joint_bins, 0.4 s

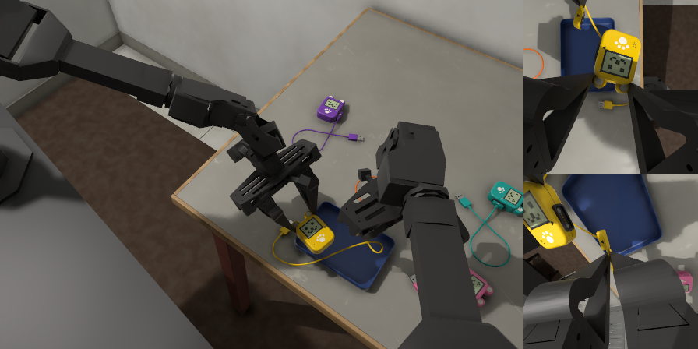R joints 39 47 54 6 87 137, 455 -127 99, -19 -2 -98, 97 -16 -18, 2. L joints 49 41 73 27 41 115, 409 -29 93, 6 -53 -84, -99 9 -13, 42. Camera 145 -232 703, 38 42 -83, 71 -70 -3

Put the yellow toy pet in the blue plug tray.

128 128 127 128 128 128 0 134 137 114 125 126 133 122
